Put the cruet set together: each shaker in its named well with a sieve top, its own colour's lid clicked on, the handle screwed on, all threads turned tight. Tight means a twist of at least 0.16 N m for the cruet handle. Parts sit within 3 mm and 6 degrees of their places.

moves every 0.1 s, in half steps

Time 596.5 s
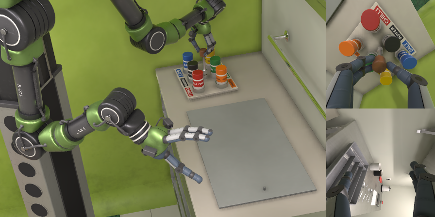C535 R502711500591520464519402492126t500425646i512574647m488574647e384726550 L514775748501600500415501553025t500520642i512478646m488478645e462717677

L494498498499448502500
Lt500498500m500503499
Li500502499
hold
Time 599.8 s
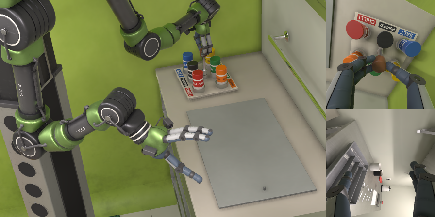C535 R502710500591520464519402492126t500425646i512574647m488574647e384726550 L515775748500600499468501595020t500518642i512481646m488481645e456721672

L497498498503644500500t500463476i500536481m500535482
L495498497501636498500t500470483i500528487m500527488
L494496498504598498500t500489496i500510497m500509497
L494496498502546497500t500501500i500499500m500499500
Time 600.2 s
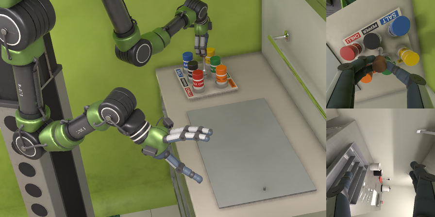C535 R502710500591520464519402492126t500425646i512574647m488574647e384726550 L515775748499600500536501593021t500519643i512481646m488481645e448724666

L494498498501474498500t500502500i500497500m500498500
L494498498500416500500i500498500m500498500
L494500498500376500500
L496500499501362498500
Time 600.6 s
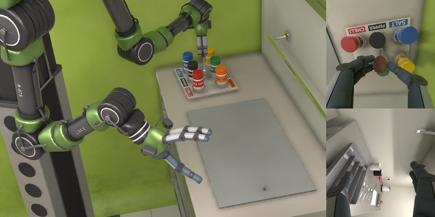C535 R502710500591520464519402492126t500425646i512574647m488574647e384726550 L514775748500600499492501600027t500522643i512479646m488478646e450723667

L497500500503356500500t500498499
L497498500502356501500
L496498499502356501500t500498500
L494498498500364500500t500498500
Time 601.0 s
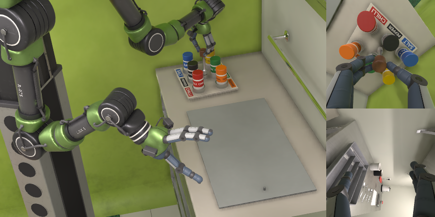C535 R502711500591520464519402492126t500425646i512574647m488574647e384726550 L514775748501600500421500561026t500521643i512478646m488477646e460719675

L494498498500402500500
L494498498499448502500
hold
hold
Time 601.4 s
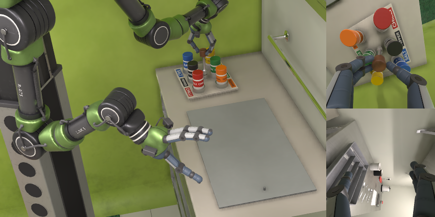C535 R502710500591520464519402492126t500425646i512574647m488574647e384726550 L514775748500600500405500533026t500520643i512477646m488477646e465715680

Li500502499m500502499
hold
Lt500488497i500513496m500512497
Lt500472487i500526490m500524491
L497500498500526500500t500462475i500536482m500534483
L498500499501570498500m500533484
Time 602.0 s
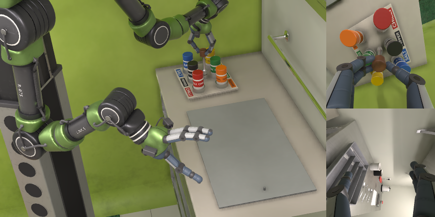C535 R502710500591520464519402492126t500425646i512574647m488574647e384726550 L514775748500600500406500535020t500517642i512479646m488480645e465715680

L498498499501610498500t500465477i500534483
L498498499500634500500t500469483i500530487m500528488
L498498499502640501500t500468482i500531486m500529487
L497498498502642501500t500465478i500534484m500532485
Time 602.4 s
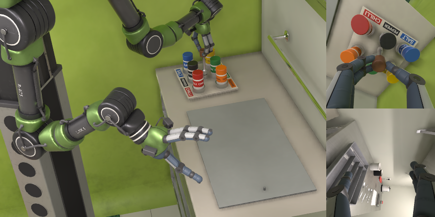C535 R502710500591520464519402492126t500425646i512574647m488574647e384726550 L514775749500600499450501586020t500517642i512480646m488480645e457720672

L495498497503642500500t500463475i500536482m500534483
L495498497501642498500
L495498497503618500500t500479490i500519493m500518493
L494498498503574500500t500499500i500499500m500500501
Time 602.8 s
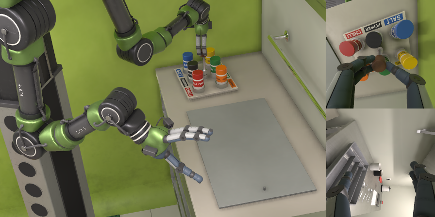C535 R502710500591520464519402492126t500425646i512574647m488574647e384726550 L515775748499600499527501596020t500518642i512480646m488481645e448724667

L492498497501510498500t500501500i500498500m500498500
L492500497500442497500t500501500i500498500m500498500
L492502497498392499500
L494502498500366500500
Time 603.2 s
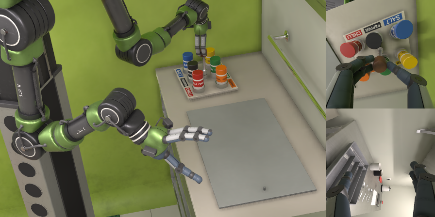C535 R502710500591520464519402492126t500425646i512574647m488574647e384726550 L514775748500600499512501599026t500521643i512478646m488478646e449723667

L496500499502358501500t500498499
L497498498502356501500
L496498499502356501500t500497499
L497498498502356501500m500501499
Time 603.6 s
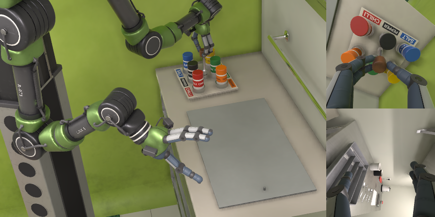C535 R502711500591520464519402492126t500425646i512574647m488574647e384726550 L514775748501600500435501576026t500521643i512478646m488477646e458719674

L496498499502382501500t500505502m500499500
L494496498499428502500t500488497i500513496m500512497
L494498498499494502500t500471486i500527489m500526490
L496498499500560500500t500464478i500533485m500531486
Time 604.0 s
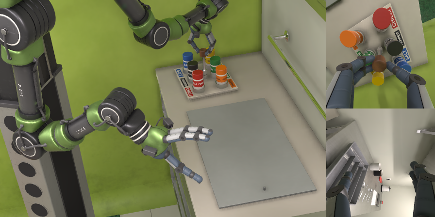C535 R502710500591520464519402492126t500425646i512574647m488574647e384726550 L514775748500600500407500536021t500518643i512479646m488480645e464715680

L498498499500608500500t500465477i500533483m500531485
L498498499500634500500t500464476i500535482m500533484
L498498499500642500500t500463476i500536482
L497498498503642500500
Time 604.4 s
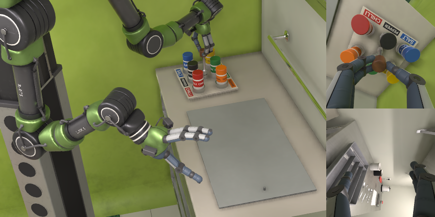C535 R502710500591520464519402492126t500425646i512574647m488574647e384726550 L514775748500600499449501586020t500518642i512480646m488481645e457720672

L497498498503642500500
L495498497503642500500
L494496498503620500500t500479490i500519493m500518493
L494496498504576498500t500499500i500500501m500500501
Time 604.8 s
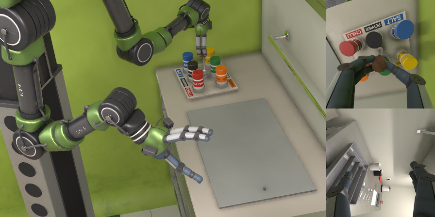C535 R502710500591520464519402492126t500425646i512574647m488574647e384726550 L515775748499600499526501596020t500518642i512481646m488481645e448724667

L494496498501510498500t500501500i500498500m500498500
L492498497501442498500t500501500m500498500
L494500498498392499500i500499499
L494502498500366500500
